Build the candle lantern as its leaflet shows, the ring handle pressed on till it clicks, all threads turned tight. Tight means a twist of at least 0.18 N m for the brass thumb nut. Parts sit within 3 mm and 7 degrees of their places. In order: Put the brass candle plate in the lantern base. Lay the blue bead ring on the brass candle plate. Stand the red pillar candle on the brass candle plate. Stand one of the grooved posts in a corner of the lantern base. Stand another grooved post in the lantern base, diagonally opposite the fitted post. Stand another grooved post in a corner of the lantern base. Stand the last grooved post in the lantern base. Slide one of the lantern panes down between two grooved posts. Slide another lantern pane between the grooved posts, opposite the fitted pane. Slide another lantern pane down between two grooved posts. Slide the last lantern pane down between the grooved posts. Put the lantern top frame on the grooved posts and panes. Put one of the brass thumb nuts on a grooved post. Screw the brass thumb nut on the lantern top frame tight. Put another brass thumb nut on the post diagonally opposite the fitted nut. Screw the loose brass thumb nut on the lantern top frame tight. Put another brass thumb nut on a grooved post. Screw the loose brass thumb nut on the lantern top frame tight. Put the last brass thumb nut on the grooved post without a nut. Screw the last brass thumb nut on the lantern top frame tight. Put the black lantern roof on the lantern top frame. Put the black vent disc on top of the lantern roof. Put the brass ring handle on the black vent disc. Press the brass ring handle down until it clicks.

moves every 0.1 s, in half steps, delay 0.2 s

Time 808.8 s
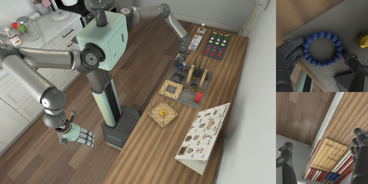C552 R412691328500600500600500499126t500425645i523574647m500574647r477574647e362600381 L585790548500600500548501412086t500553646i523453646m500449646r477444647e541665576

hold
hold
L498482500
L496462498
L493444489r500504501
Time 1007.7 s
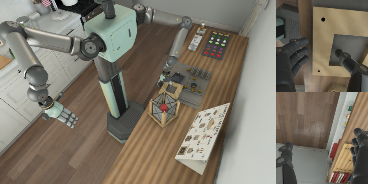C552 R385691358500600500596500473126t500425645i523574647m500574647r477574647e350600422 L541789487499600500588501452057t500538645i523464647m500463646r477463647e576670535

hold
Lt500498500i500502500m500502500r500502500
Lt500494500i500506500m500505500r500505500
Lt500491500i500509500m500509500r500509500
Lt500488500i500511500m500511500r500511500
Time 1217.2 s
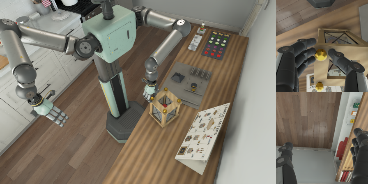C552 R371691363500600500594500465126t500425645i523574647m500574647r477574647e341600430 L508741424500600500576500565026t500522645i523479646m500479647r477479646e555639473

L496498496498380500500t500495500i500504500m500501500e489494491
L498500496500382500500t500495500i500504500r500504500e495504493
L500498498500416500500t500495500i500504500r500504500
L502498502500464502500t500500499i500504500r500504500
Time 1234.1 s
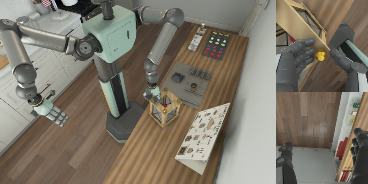C552 R371691363500600500594500465126t500425645i523574647m500574647r477574647e341601430 L509742420500600500400500498029t500525645i523477646m500478647r477477646e543622468

L504498504500436500500t500495500i500504500m500506499r500504500
Li500504500m500505500r500504500
L500498504500494500500t500495500i500504500m500499500r500504500
Lt500501500i500504500m500499500r500504500
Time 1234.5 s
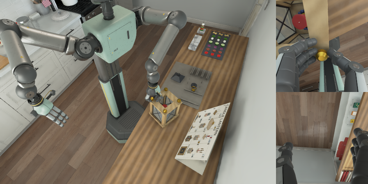C552 R371691363500600500594500465126t500425645i523574647m500574647r477574647e341601430 L510742420500600500413500450020t500520645i523481646m500483647r477481646e546624469

Li500504501r500504501
L500500504500506500500i500504501r500504501
L500500504500514500500i500505500r500505500
L498498502498518500500i500506500r500506500
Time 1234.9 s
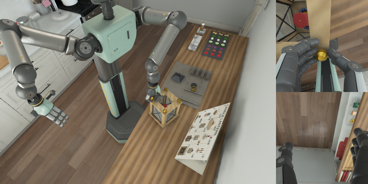C552 R371691363500600500594500465126t500425645i523574647m500574647r477574647e341601430 L510742420500600500414500448020t500520645i523486647m500482647r477486647e546624469

L498498502498518500500i500506500r500502500
L498498502500524500500i500505500r500501499
L496498502500534500500t500495499i500502499m500503499r500504498
L496498502500538500500t500490496i500503497m500506498r500507497
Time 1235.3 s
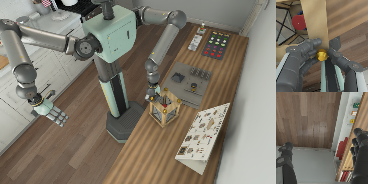C552 R371691363500600500594500465126t500425645i523574647m500574647r477574647e341601430 L510742420500600500409500458021t500520645i523491647m500482647r477488648e545624469

L498498502500540500500t500488495i500504497m500507497r500508497
L498498502500540500500t500488495i500504498m500508497r500509497
L498498502500540500500t500486495i500504499m500509497r500509497
L498498502498530500500t500485494i500504499m500511497
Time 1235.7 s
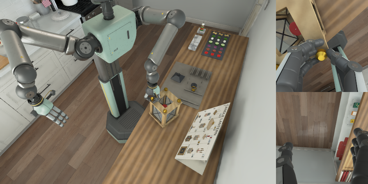C552 R371691363500600500594500465126t500425645i523574647m500574647r477574647e341601430 L509742420500600500401500488016t500517644i523496644m500483646r477491646e543621468

L500496502498514500500t500483492i500504498m500512496r500509496
Lt500481491i500504498m500514495r500510496
Lm500515495
hold
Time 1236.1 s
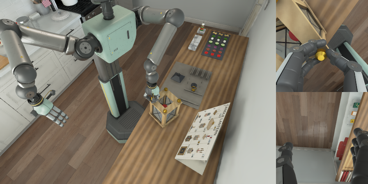C552 R371691363500600500594500465126t500425645i523574647m500574647r477574647e341601430 L508742421500600500400500504016t500516644i523501643m500482647r477493646e542620467

L500498500500508500500r500509496
L500498500500518500500
L500498502498524502500
L500498502498528502500
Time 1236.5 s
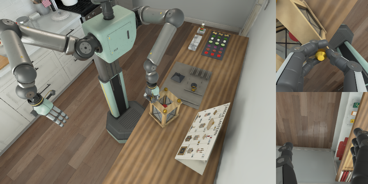C552 R371691363500600500594500465126t500425645i523574647m500574647r477574647e341601430 L508742421500600501400500508016t500516644i523503642m500482647r477493646e542620467

L502498500500522500500
Lm500518494r500507497
L502498500500504500500
hold
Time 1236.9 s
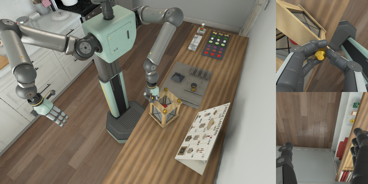C552 R371691363500600500594500465126t500425645i523574647m500574647r477574647e341601430 L508742421500600500403500523018t500516644i523503642m500480647r477494646e541619467

hold
L502498500500496500500
L504498500500488500500t500483492m500518493r500505497
L504498500500482500500t500491497m500509498r500503499
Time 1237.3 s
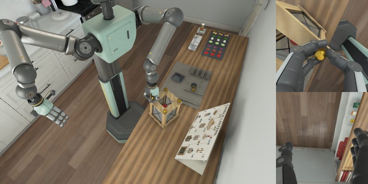C552 R371691363500600500594500465126t500425645i523574647m500574647r477574647e341601430 L508742421500600500403500523018t500516644i523503642m500480647r477494646e540619467

L504498500498482500500t500500499m500500501r500501500
L504498502498486500500t500501500i500499500m500499500r500500499
Lm500499500r500500499
L500488502500508500500t500500499i500498500m500499499r500499499
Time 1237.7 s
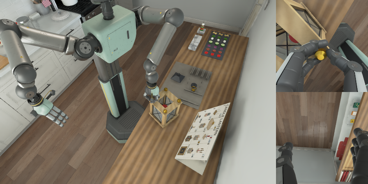C552 R371691363500600500594500465126t500425645i523574647m500574647r477574647e341601430 L508742420500600500401500511021t500518644i523503642m500480648r477493646e542620467

L500472502500524500500t500499500i500499500r500501500
L502450504500524500500t500502500i500496501m500496500r500497500
L505430509500510500500t500507500i500487503m500494500r500489500
L522434524500492500500t500511501i500478504m500491500r500482501e512450537
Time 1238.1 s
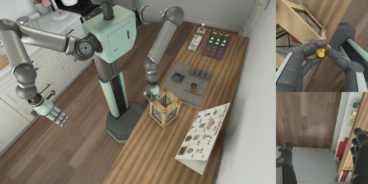C552 R371691363500600500594500465126t500425645i523574647m500574647r477574647e341601430 L508738420500600500402500521022t500519644i523501642m500479647r477492646e541618468

L542446541500480500500i500478504m500494500
L562466557502470500500t500505501i500484502m500498500
L573488566500464502500i500491501m500501499r500496500
L577506569500462502500t500499500i500495500m500503499
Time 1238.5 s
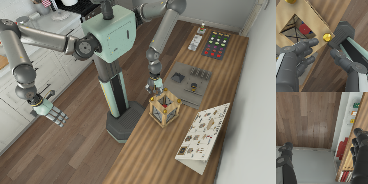C552 R371691363500600500594500465126t500425645i523574647m500574647r477574647e341600430 L516725428500600500400500510040t500528645i523479646m500471647r477476647e547607480

L579518571500462500500t500499500
L575524568500462500500e560534565
L575528568500462500500e563546571
L573532568500464500500e562556575
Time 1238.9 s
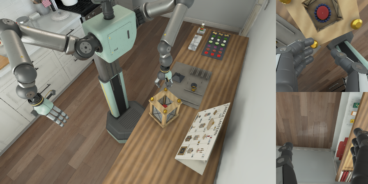C552 R371691363500600500594500465126t500425645i523574647m500574647r477574647e341601430 L533728442499600499402499481037t500528645i523474646m500473646r477474647e561610496

L573536568500464498500e560566579
L575542568502462500500e552572580
L573544566500464500500e542570583
L571546566500464498500e532564580
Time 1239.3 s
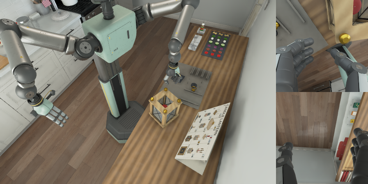C552 R371691363500600500594500465126t500425645i523574647m500574647r477574647e341600430 L547735454499600500409499458037t500528645i523474646m500474646r477474647e571620509

L570546564500466498500e522564575
L570548562500466500500e516568576
L570550564500466500500e510562575
L568552563500466500500
